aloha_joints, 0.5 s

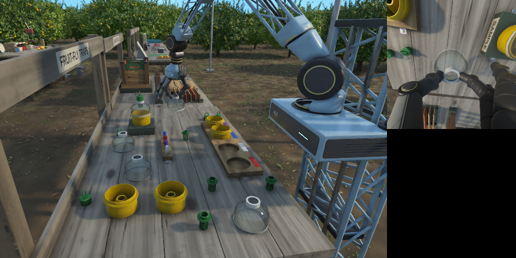R joints 39 39 -13 97 8 39 -65, 531 -556 160, 3 -11 -99, 98 17 1, 32, tips 0 -29 176, 30 97 176, 0 26 178, -30 95 176. Torso joints 544. Base. Camera 570 778 518, -10 -92 -39, -99 10 1
[0.683, 0.679, -0.230, 1.687, 0.148, 0.689, -1.140, 0.21, 0.000, -0.029, 0.176, 0.030, 0.097, 0.176, 0.000, 0.026, 0.178, -0.030, 0.095, 0.176, 0.544, 0.000, 0.000, 0.000]

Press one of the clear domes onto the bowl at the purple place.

[0.703, 0.498, -0.264, 2.007, 0.135, 0.559, -1.208, 0.11, 0.000, -0.018, 0.173, 0.030, 0.097, 0.176, 0.000, 0.008, 0.172, -0.030, 0.095, 0.176, 0.544, 0.000, 0.000, 0.000]
